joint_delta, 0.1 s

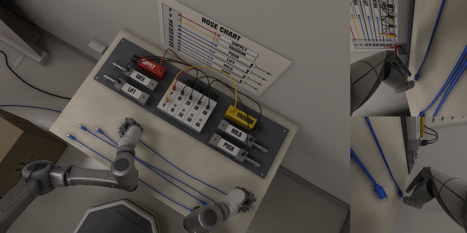R joints 25 48 -52 111 -12 -96 38, 593 -386 31, 6 -75 -66, 100 4 5, 4, tips 16 36 134, 17 66 135, 7 47 80, -11 43 71. L joints 29 19 -53 102 -26 -101 25, 607 179 31, 16 73 -66, -98 18 -4, 7, tips 16 -34 134, 17 -66 135, 7 -47 80, -11 -43 71. Torso joints 790. Base. Camera 529 -104 1087, 20 12 -97, 51 -86 0

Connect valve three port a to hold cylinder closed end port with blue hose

R497489484475476507506499t500500500i500499500m500500500r500500500 L496496483471481509511499t500499500i500501500m500501500r501500500 B500500500
